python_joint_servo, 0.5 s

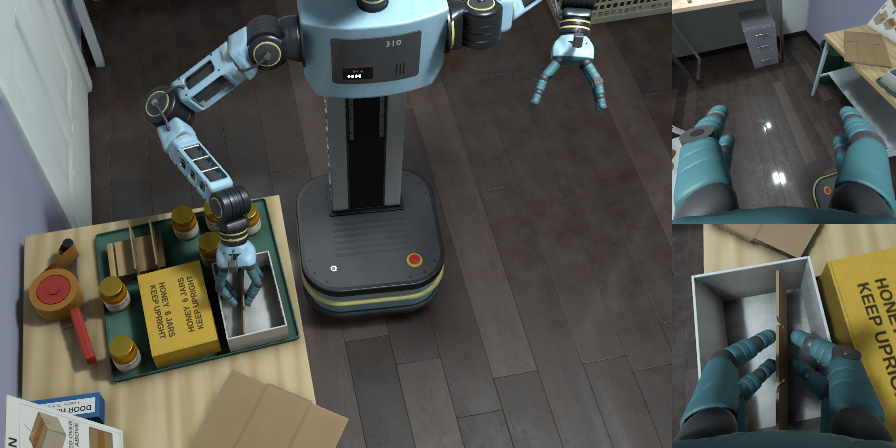R joints 15 62 -24 112 -136 66 -55, 529 -346 833, 55 -2 -83, -3 -100 0, 14, tips 19 -16 131, 19 15 131, -19 15 131, -19 -16 131. L joints 103 134 -60 144 -63 65 -91, 330 367 1146, 80 -18 -57, -25 -97 -4, 112, tips 19 66 131, 19 -66 131, -19 -66 131, -19 66 131. Torso joints 645. Base. Camera 1488 -185 2547, -55 3 -84, 10 99 -3
right.servo_j([0.266, 1.089, -0.413, 1.951, -2.368, 1.151, -0.954])
right.gripper.move(0.014)
right.move_thumb(0.019, -0.016, 0.131)
right.move_index(0.019, 0.015, 0.131)
right.move_middle(-0.019, 0.015, 0.131)
right.move_ring(-0.019, -0.016, 0.131)
left.servo_j([1.795, 2.345, -1.041, 2.510, -1.099, 1.128, -1.593])
left.gripper.move(0.112)
left.move_thumb(0.019, 0.066, 0.131)
left.move_index(0.019, -0.066, 0.131)
left.move_middle(-0.019, -0.066, 0.131)
left.move_ring(-0.019, 0.066, 0.131)
torso.move(0.645)
base.move(0.000, 0.000, 0.000)

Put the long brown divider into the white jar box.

right.servo_j([0.256, 1.103, -0.405, 1.950, -2.356, 1.140, -0.959])
right.gripper.move(0.000)
right.move_thumb(0.019, -0.007, 0.131)
right.move_index(0.019, 0.007, 0.131)
right.move_middle(-0.019, 0.006, 0.131)
right.move_ring(-0.019, -0.009, 0.131)
